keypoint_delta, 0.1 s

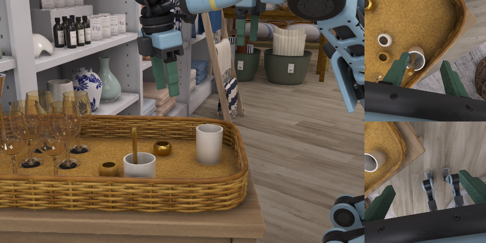R 191 173 1270, 0 100 0, 43 0 90, 110. L -29 224 892, 14 99 6, 45 0 -89, 55. Camera 483, 0 32 95, 100 -1 0

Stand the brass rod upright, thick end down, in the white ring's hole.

R500500500 L465529490514498521486498504
